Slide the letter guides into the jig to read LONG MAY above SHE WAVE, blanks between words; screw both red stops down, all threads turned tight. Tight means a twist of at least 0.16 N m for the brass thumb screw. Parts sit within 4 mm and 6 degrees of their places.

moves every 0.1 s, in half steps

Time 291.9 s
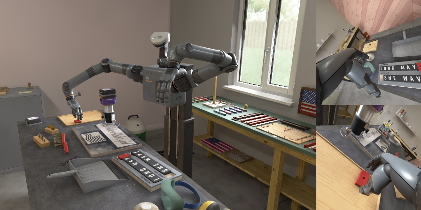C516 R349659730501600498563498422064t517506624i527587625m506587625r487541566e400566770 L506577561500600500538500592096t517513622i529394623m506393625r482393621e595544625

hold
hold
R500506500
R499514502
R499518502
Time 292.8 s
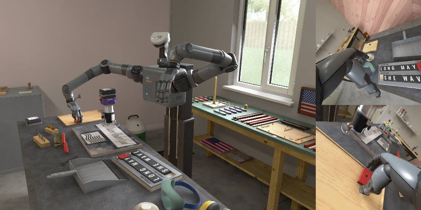C516 R348664730502600498563498422064t517506624i527587625m506587625r487541566e399569768 L506577561500600500538500592096t517513622i529394623m506393625r482393621e595544625

R486502522
R490504515
R495506504
hold
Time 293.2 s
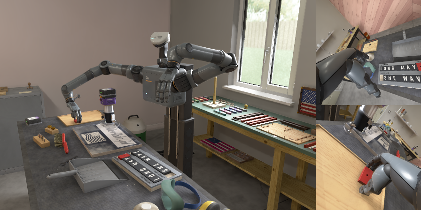C516 R346665733502600498563498422064t517506624i527587625m506587625r487541566e399570767 L506577561500600500538500592096t517513622i529394623m506393625r482393621e595544625

R501500498
hold
hold
Rt500502500i500499500m500497500
Rt500508500i499493500m500495500
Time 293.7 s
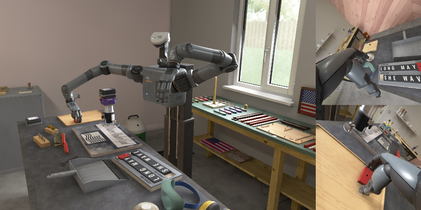C516 R347665732501600498563498422064t517506624i527587625m506587625r487541566e399570767 L506577561500600500538500592096t517513622i529394623m506393625r482393621e595544625

Rt500510500i499490500m500495500
Rt500504500i500497500m500495500
Rt500498500i500502500m500494500
Rt500503499i500498499m500498499
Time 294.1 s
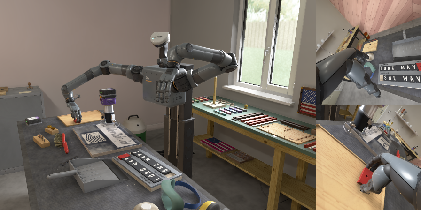C516 R346665732501600498563498422055t517510624i527582625m506581625r487541566e399570767 L506577561500600500538500592096t517513622i529394623m506393625r482393621e595544625

Rt501510499i500495499m500497498r500500498
Rt501516498i499493499m500496498r500500497
R500498500t501514499m500495499
R500488500t501514499i499493500m500493500r500500497
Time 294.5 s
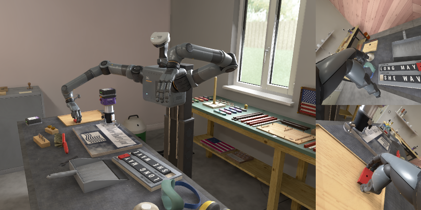C516 R346665732501600499563498422052t517512623i527581625m506581624r487541564e399570767 L506577561500600500538500592096t517513622i529394623m506393625r482393621e595544625

R500474500m500493499r500500497
R501446496
R503422485r500500497e518462519
R508422459500504500500e513464513
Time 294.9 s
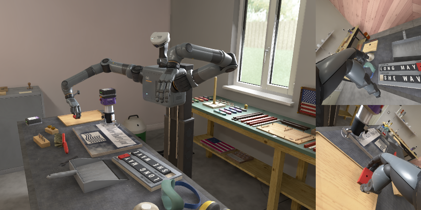C516 R346657732501600498563498422052t517512623i527581625m506581625r487541561e401565771 L506577561500600500538500592096t517513622i529394623m506393625r482393621e595544624

R516440429501508498500e508474506
R526468400501512498500r500501498e502482497
R532490380500514500500
R541500373502514501500
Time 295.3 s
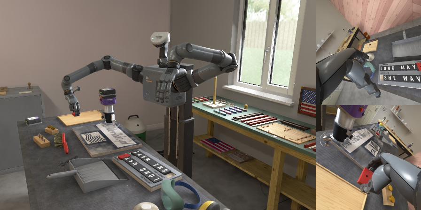C516 R352646711501600499556498417052t517512623i527581625m506580625r487541558e402561770 L506577561500600500538500592096t517513622i529394623m506393625r482393621e595544624

R548502373502514501500r500501499
R556502376499514502500
R559500378499514502500e487494472
R564496382500514500500e486490464
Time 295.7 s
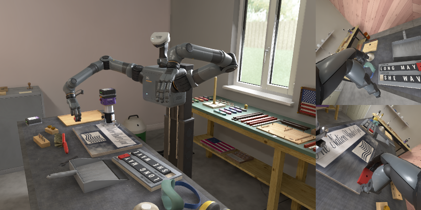C516 R363647685501600500547500412052t517512623i527581625m506580625r486542557e399560765 L506577561500600500538500592096t517513622i529394623m506393625r482393621e595544624

R567494381500514500500e484490458
R572494385499514502500e485488454
R575492387499514502500
R578490391502514501500
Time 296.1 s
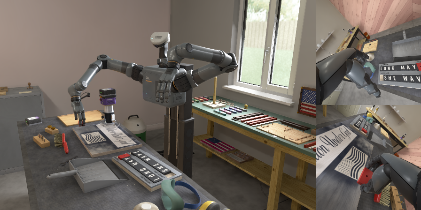C516 R378645660500600501538501407052t517512623i527581625m506580625r486542557e396558755 L506577561500600500538500592096t517513622i529394623m506393625r482393621e595544624

R581490393502514501500e488476427
R583488394499516502500e495466417
R586488396500518500500e503456408
R591488399500522500500
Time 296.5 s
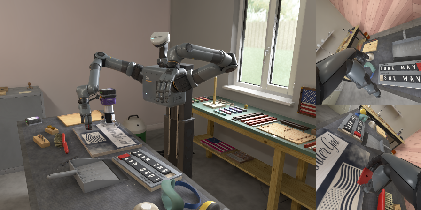C516 R396643638500600502527502404052t517512623i527581625m506580625r486542557e395551737 L506577561500600500538500592096t517513622i529394623m506393625r482393621e595544625

R592488405502524501500e519460402
R591492417502526501500e505508427
R588492426500530500500e496536445
R591496431500540500500e498544438
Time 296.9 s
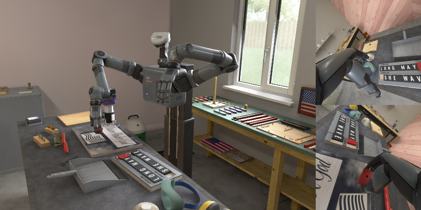C516 R416641620501600505509504400052t517512623i527581625m506580625r486542557e396550720 L506577561500600500538500593096t517513622i529394623m506393625r482393621e595544625

R602498433500552500500e509544417
R614504437500562500500e523542400
R621510444500570500500e542536386
R621528455500576500500e562536378
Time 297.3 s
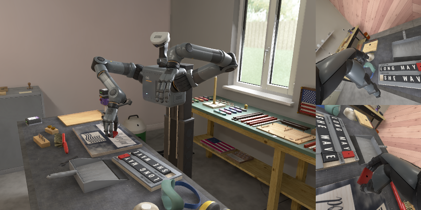C516 R440642607502600506466506406052t517512623i527581625m506580625r486542557e402558700 L506577561500600500538500592096t517513622i529394623m506393625r482393621e595543625

R616544467500578500500e583542375
R598556476500568500500
R575560485500550500500
R548552493500532500500
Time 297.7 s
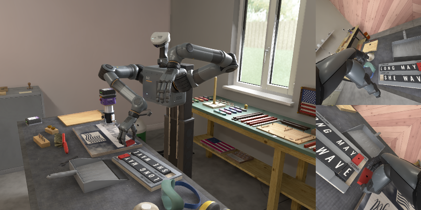C516 R461653601504600505426506433052t517512623i527581625m506580625r486542557e418568677 L506577561500600500538500593096t517513622i529394623m506393625r482393621e595544625

R521536497498516499500
R504520501498506499500
R499508502
hold
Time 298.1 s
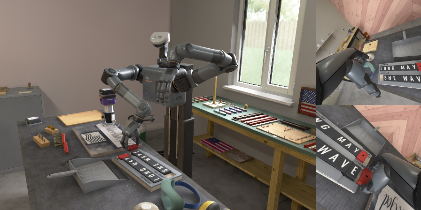C516 R464658600505600504421506439052t517512623i527581625m506580625r486542557e422572674 L506577561500600500538500592096t517513622i529394623m506393625r482393621e595544625

hold
hold
hold
hold
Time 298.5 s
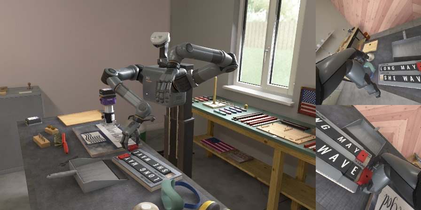C516 R464658600505600504421506438052t517512623i527581625m506580625r486542557e422572675 L506577561500600500538500592096t517513622i529394623m506393625r482393621e595544625

R503506499
R507512497498498499500
R508514496
R503510495
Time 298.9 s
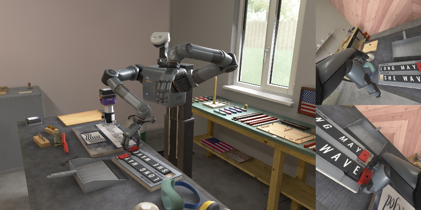C516 R465660600505600503422506438052t517512623i527581625m506580625r486542557e422574674 L506577561500600500538500592096t517513622i529394623m506393625r482393621e595544625

R500506493
R497502491499500502500
R502502494493500507500
R508502496489500512500e518496488
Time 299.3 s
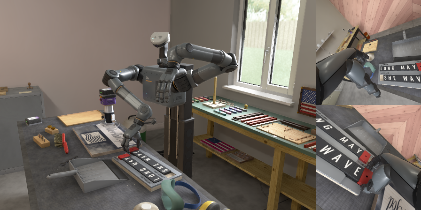C516 R465661598503600501422503438052t517512624i527580625m506580624r486542557e424575673 L506577561500600500538500592096t517513622i529394623m506393625r482393621e595544625

R514502490492500509500e522498486
R517500482e522502486
R518500481
R516498479
